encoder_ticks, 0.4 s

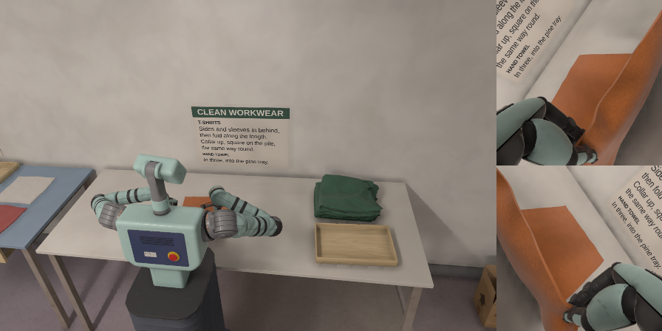R joints 41 43 -41 138 85 -129 104, 360 -119 171, -13 -4 -99, 95 27 -14, 0, tips 15 37 104, 18 44 106, 4 38 105. L joints 51 53 -52 138 82 -113 104, 361 122 169, -13 4 -99, -95 28 14, 0, tips 13 -31 105, 18 -43 106, 3 -41 106. Torso joints 292. Base. Camera -1069 -582 1449, 82 17 -55, 16 -99 -6
2513,2537,1585,3614,3019,584,3231,0,15,37,104,18,44,106,4,38,105,2625,2652,1453,3619,2976,767,3231,0,13,-31,105,18,-43,106,3,-41,106,292,0,0,2048

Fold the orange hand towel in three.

2565,2512,1579,3495,3092,590,3193,0,19,75,78,14,14,88,4,26,96,2661,2641,1448,3523,3064,768,3216,0,20,-75,77,13,-14,88,4,-26,96,292,0,0,2048
